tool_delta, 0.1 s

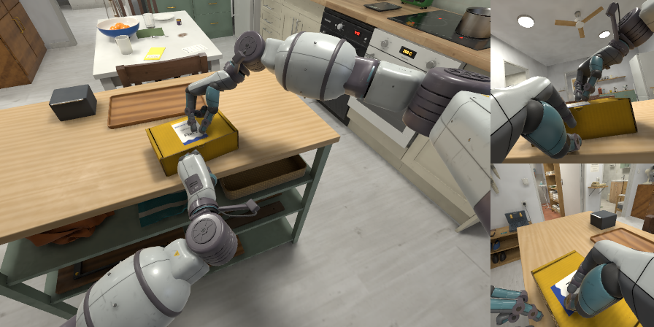R -135 416 545, -19 82 -54, -94 1 34, 0, tips 21 46 153, 24 71 155, 8 55 93. L -120 478 449, -6 60 80, 52 70 -49, 4, tips 21 -40 153, 24 -76 155, 9 -54 93. Base. Camera 515, 0 72 69, 100 0 0

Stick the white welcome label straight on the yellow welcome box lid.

R494499506500500500500t500500500i500500500m500500500 L499500500500500500501t500501500i501500500m500500500 B500500500
